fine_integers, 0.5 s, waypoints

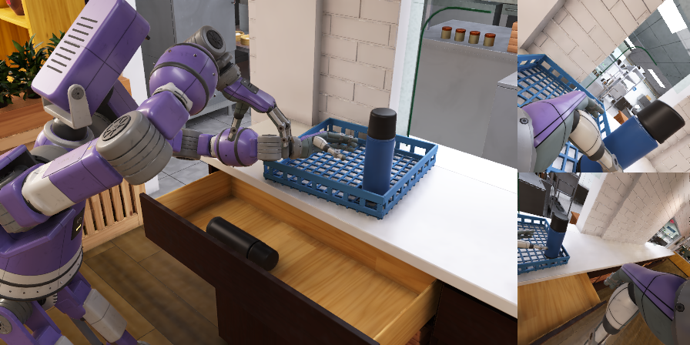R 481 56 537, 0 0 -100, 100 0 0, 96, tips 15 -12 123, 21 106 124, 4 106 125, -13 107 122. L 676 384 365, 95 -27 -14, -28 -96 0, 96, tips 15 9 124, 21 -102 125, 4 -102 125, -12 -103 122. Camera 663 -921 991, -16 86 -48, 98 17 -2
48125,5575,53736,22198,22218,13,9600,1492,-1201,12307,2112,10563,12425,394,10631,12533,-1256,10666,12163,67605,38448,36549,22191,-3125,19335,9566,1491,864,12411,2141,-10163,12513,417,-10241,12509,-1247,-10268,12176

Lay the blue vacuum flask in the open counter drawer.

48133,5576,53720,22199,22220,9,9600,1492,-1200,12307,2113,10562,12425,393,10631,12533,-1256,10666,12164,76773,35988,35350,22277,-3037,19290,9550,1513,835,12373,2138,-10181,12508,420,-10259,12508,-1243,-10211,12169
